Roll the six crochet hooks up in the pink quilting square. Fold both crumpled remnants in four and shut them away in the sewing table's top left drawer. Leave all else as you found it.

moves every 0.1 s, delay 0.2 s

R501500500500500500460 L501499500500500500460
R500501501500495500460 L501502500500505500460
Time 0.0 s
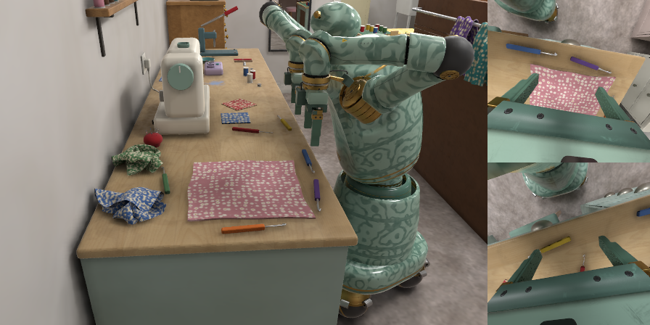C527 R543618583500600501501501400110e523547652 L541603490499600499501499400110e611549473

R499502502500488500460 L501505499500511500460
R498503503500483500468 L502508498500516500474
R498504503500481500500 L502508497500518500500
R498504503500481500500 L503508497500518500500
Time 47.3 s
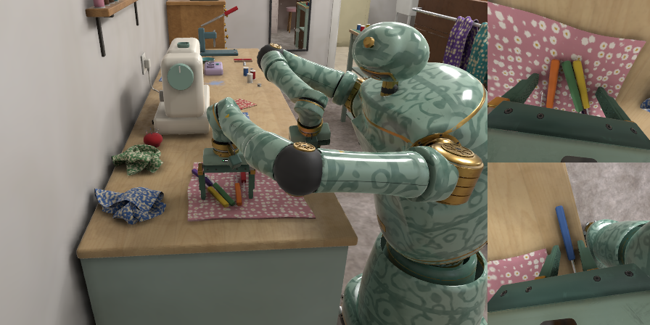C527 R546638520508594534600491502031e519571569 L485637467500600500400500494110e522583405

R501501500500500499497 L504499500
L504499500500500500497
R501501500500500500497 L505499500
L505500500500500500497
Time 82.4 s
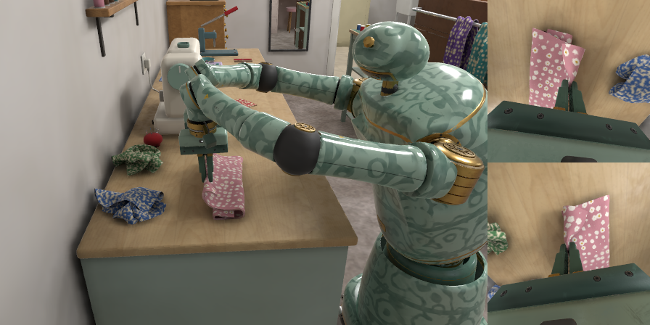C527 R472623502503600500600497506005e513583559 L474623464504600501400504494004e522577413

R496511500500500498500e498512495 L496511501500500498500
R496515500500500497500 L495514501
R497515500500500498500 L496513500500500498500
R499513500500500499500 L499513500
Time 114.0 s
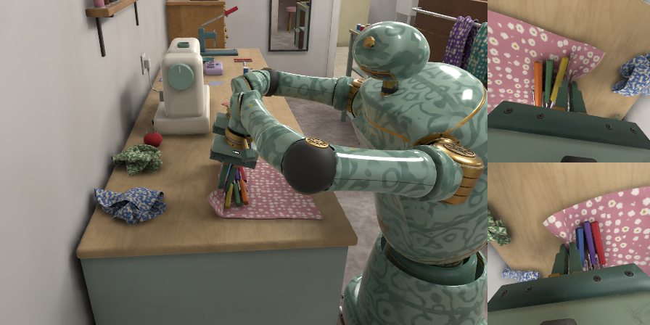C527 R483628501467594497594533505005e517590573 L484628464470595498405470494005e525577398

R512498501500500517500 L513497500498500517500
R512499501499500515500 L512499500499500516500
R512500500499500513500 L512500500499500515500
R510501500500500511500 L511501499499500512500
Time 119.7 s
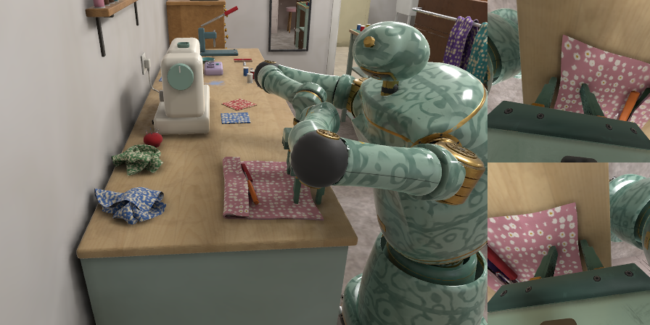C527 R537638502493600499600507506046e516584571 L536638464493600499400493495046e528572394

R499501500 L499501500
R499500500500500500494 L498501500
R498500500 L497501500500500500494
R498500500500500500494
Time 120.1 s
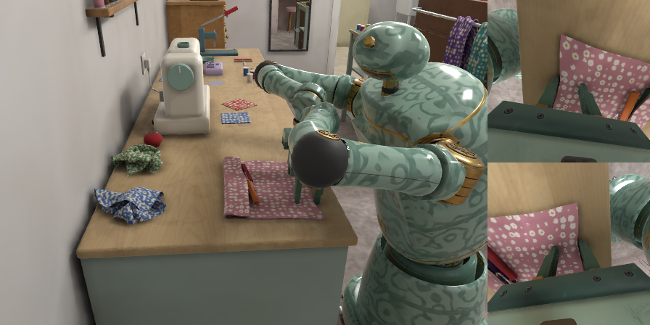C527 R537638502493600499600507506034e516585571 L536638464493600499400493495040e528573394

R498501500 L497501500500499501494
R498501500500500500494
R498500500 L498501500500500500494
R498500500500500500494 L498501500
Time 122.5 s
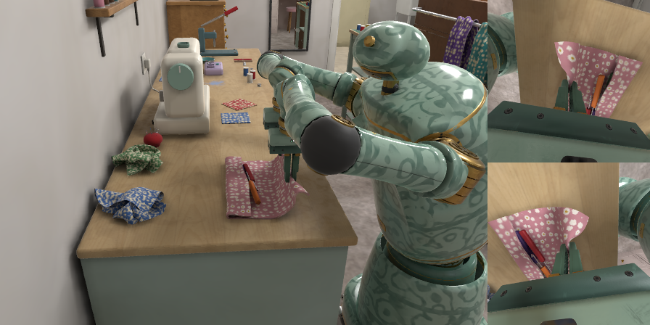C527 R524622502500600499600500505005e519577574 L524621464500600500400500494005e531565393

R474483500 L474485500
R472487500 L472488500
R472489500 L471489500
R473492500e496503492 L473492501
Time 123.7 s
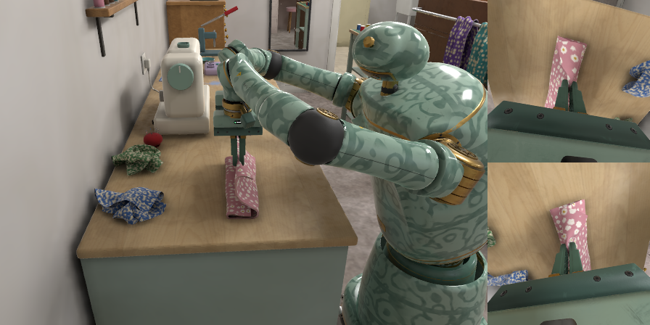C527 R492612502500600500600500505005e517575568 L492611464500600500400500494005e527566402

R485507500501500499500 L485507500500500498500
R486507500500500498500 L486507500
R486507500 L486506501500500499500
R485507500500500499500 L485506501500500499500
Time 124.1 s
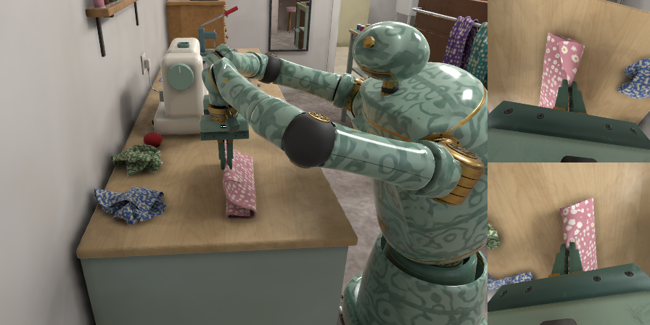C527 R485614502503600501600497505005e516577565 L485614464503600500400503494005e525569406

R486507500500500499500 L486507500501500498500
R492504500500500499500 L492504500
L498501500500500500500
R501498500500500500500
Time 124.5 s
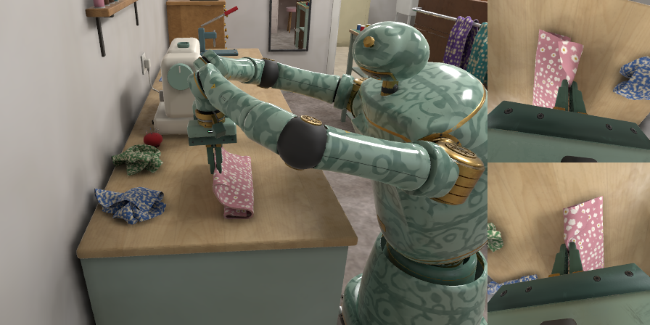C527 R479618501505600500600495506005e514580561 L479617464506600501400506495005e523572410

hold
hold
hold
hold
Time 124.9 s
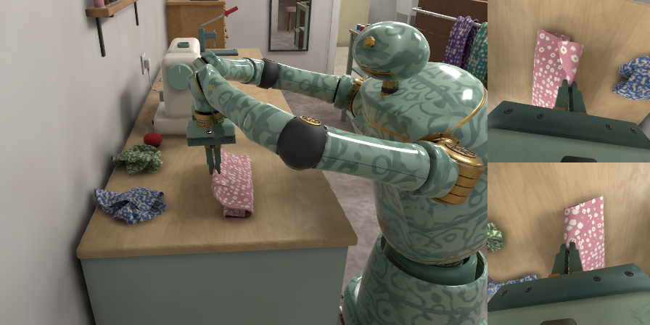C527 R478618501505600500600495506005e514580561 L479617464505600500400505495005e523573411

hold
R498498501 L498497500
R495496501 L496496500
R494494500500500501500 L495495501500500501500
R494494500 L496495500
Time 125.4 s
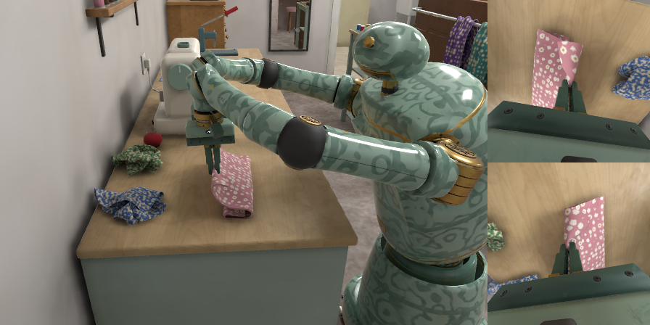C527 R478617502505600500600495506005e514580561 L478617464505600500400505495005e523573411

R494495500 L496494500500500501500
R495496500500500501500 L495495500
R497497500
L500498500
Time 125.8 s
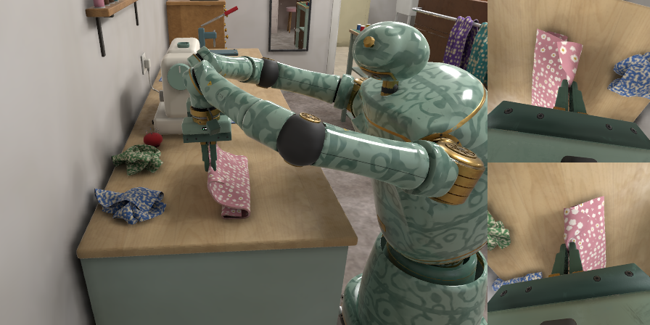C527 R475615502504600500600496506005e514579559 L476615464504600500400504494005e523572413

hold
hold
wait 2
R498506500500500499500 L498506500
R496514500 L496513500
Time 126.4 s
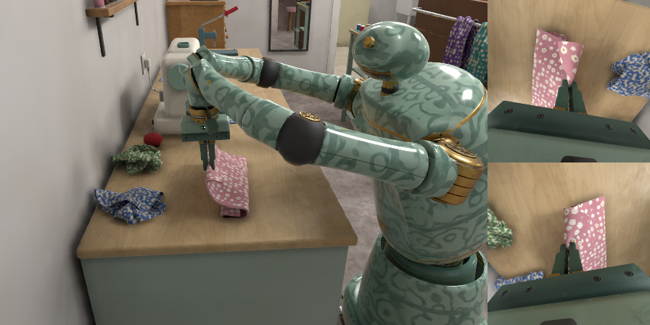C527 R474615502503600500600497506005e514579559 L475614464504600500400504494005e523572413

R495518500500500499500e497517497 L494518500500500499500
R495517500500500499500 L495517500
R496516500 L496516501500500499500
R497516500500500499500 L497516501500500499500
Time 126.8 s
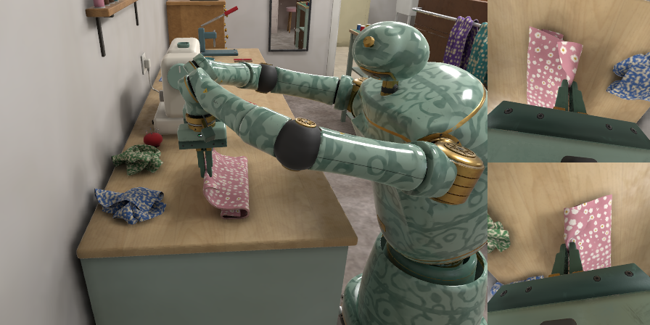C527 R472620502505600500600495506005e513583558 L473619464504600500400504494005e522575414

R498516500500500499500 L498516500500500498500
R499515500500500499500 L499514500
R500514500 L500513500
R501512500500500499500 L501512500
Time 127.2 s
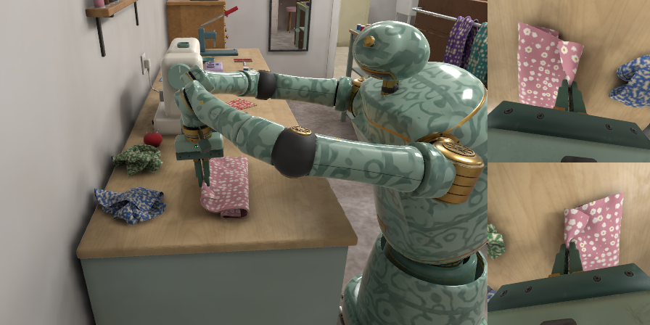C527 R471628501506600500600494506005e512588557 L472627464507600500400507494005e521579416

R502511500 L502512500
R502510500 L502510500
L501505500
R501501500
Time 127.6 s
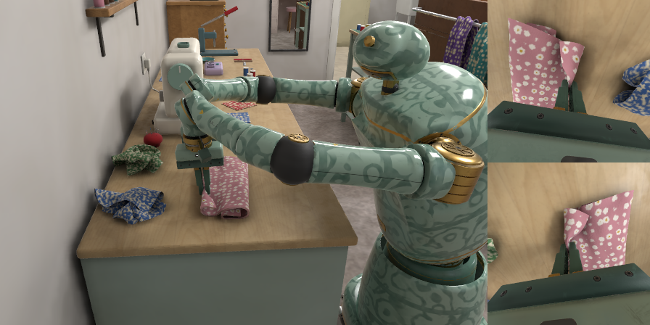C527 R471632501507600500600493506005e512592557 L472632464507600500400507494005e521583415

hold
hold
L501500500
hold
R501500500500500500519 L501500500500500500519
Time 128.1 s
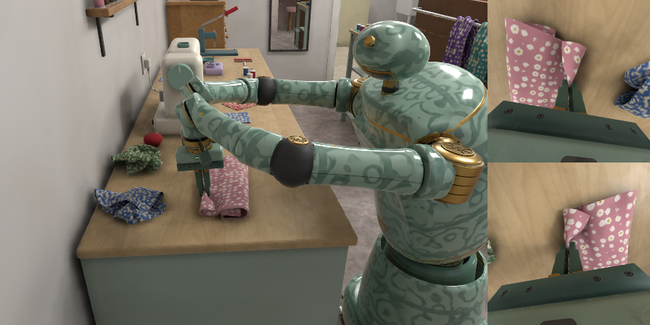C527 R471634501507600500600493506005e512593557 L472633464507600500400507494005e521584415

R500500500 L500500500
R499501500 L499500500
R499501500 L499501500
R499501500
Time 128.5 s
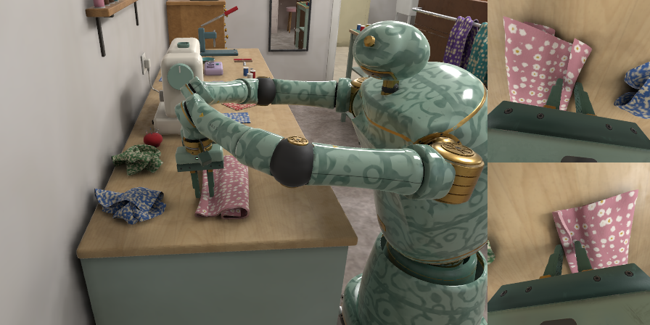C527 R471634501507600500600493506024e512594557 L472634464507600500400507494024e520584415

L500500500
hold
hold
hold
hold
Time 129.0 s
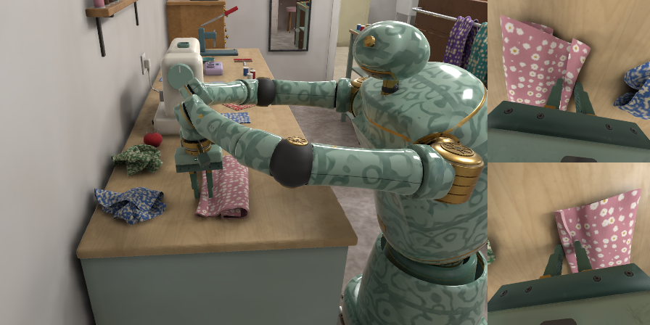C527 R470635501507600500600493506024e512594557 L471634464507600500400507494024e520584415

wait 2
R494501501500500503500 L494501500500500503500
R488504501500500506500 L488504500500500506500
R485504500500500507500 L484504501500500507500
R484502500500500508500 L484501501500500508500
R483498500500500509500 L484498500500500509500
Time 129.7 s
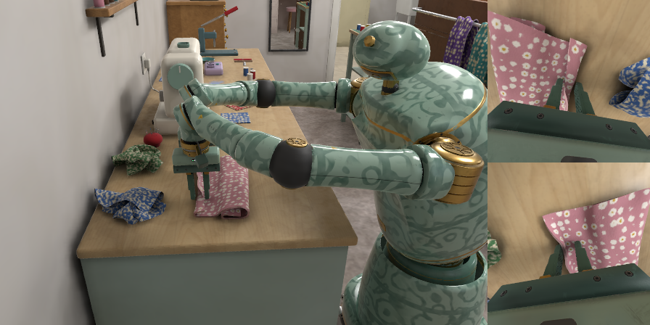C527 R467636502502600500600498506024e512595556 L468636464502600500400502494024e520585416

R484496500499500509500 L485496500500500509500
R489490500499500506500 L489490500500500506500
R497484500500500503500 L497484501
R508480500500500500500 L508480500499500500500
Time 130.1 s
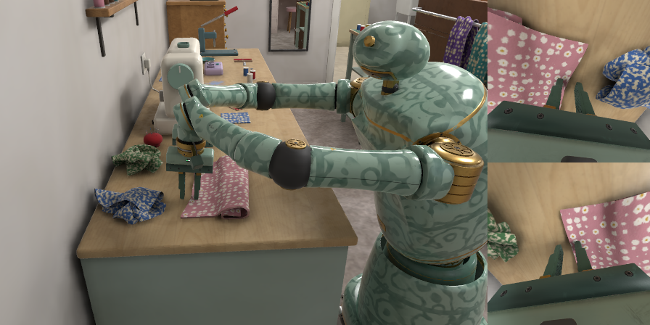C527 R460636501491600499599509506024e512597555 L461635464490600500401490494024e520586416

R518480499500500498500 L519480500500500498500
R527482500500500496500 L528483499500500496500
R535485500500500494500 L535486499500500494500
R539487500501500493500 L539487499500500493500
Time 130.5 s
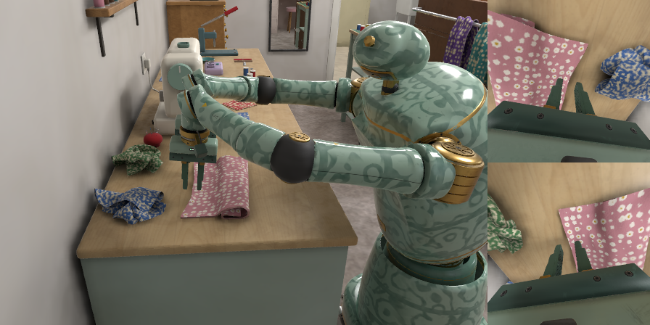C527 R464628501491600499599509506024e512593557 L465627464491600500401491494024e521582415

R536488500501500494500 L537488500500500494500
R524491500500500496500 L524492499500500496500
L510497499
L502500500
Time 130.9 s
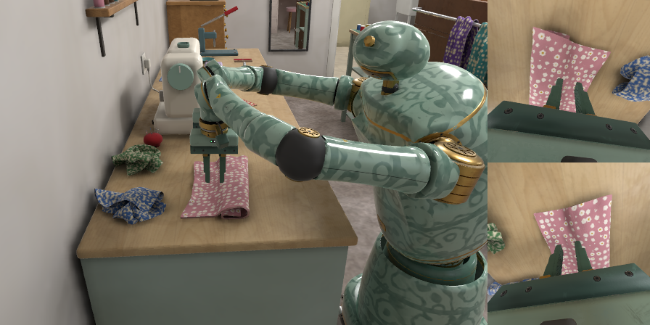C527 R478623501499600500600501506024e514586563 L479622464498600500400498495024e523577407

R501500500
hold
hold
hold
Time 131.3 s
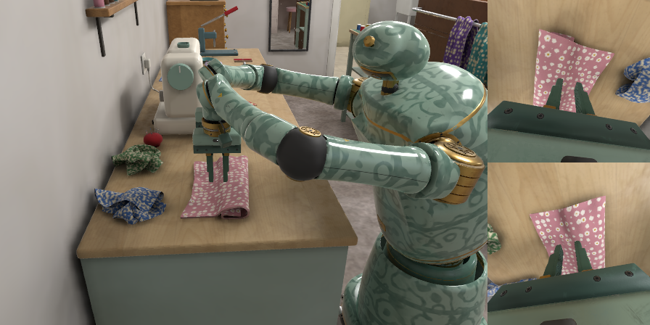C527 R479623502500600500600500506024e514585564 L480622464500600500400500495024e523576407

R509501500500500500540 L509501500500500500540
R518503499500500500540 L518503499500500500540
R522503499500500500540 L523504499500500500540
R521505499500500500540e502504508 L522505499500500499530
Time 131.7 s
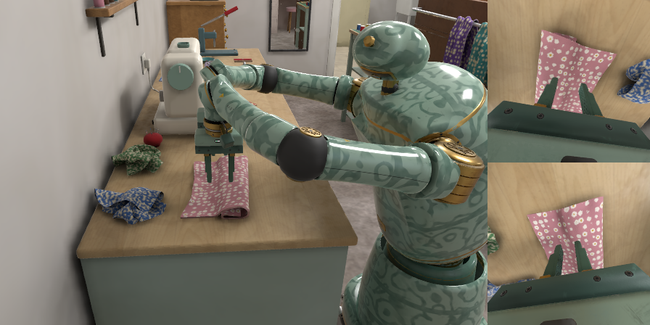C527 R481623502500600500600500506039e514585564 L483623464500600500400500495057e523576406

R518509500e501508506 L519508500
R514513500 L515512500
R508515500 L509515500500500500500
R504517500 L504517500
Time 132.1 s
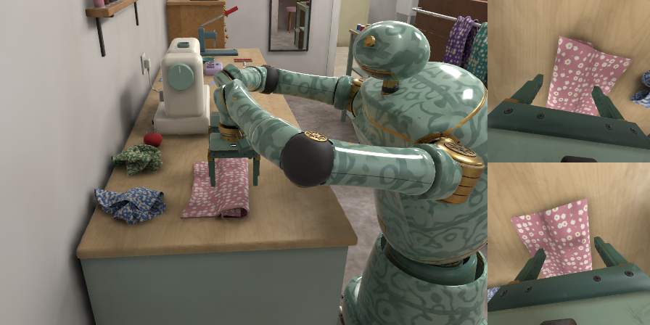C527 R489626501500600500600500506094e515587568 L490625464500600500400500494094e525576401

R501515500 L501515500
R501512500 L500512500
R501509500 L501510500
R500508500 L501508500
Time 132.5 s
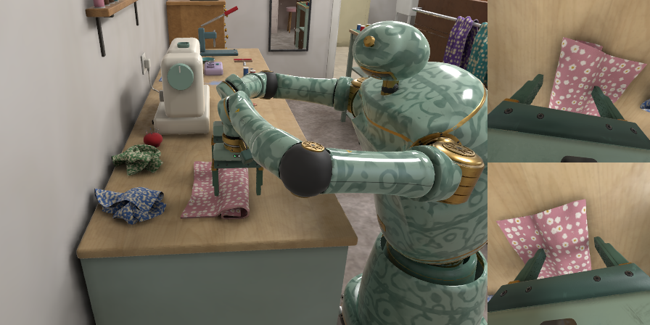C527 R491633501500600500600500506094e515592569 L492633464500600500400500494094e524580400

R500508500 L501508500
R501507500 L500507500
R501504500 L501504500
L501501500
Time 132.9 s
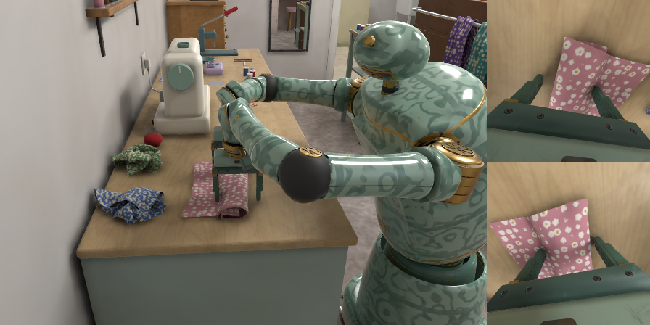C527 R491637501500600500600500506094e515595569 L492637464500600500400500494094e524583399

hold
hold
R501500500500500500495 L501500500500500500495
hold
